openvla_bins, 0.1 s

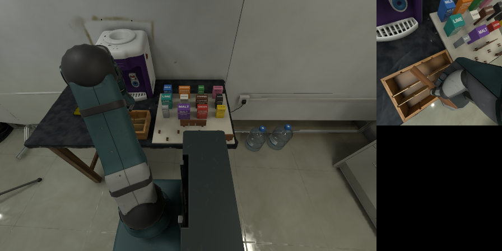R -349 -78 842, -57 64 52, 73 12 67, 0, tips 15 29 126, 20 41 115, 5 42 113. Base. Head -90 52. Camera 1533, 0 -61 -79

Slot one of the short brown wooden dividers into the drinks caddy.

114 129 131 124 140 141 0 128 128 128 128 128 128 128 128 128 128 128 128 128 128
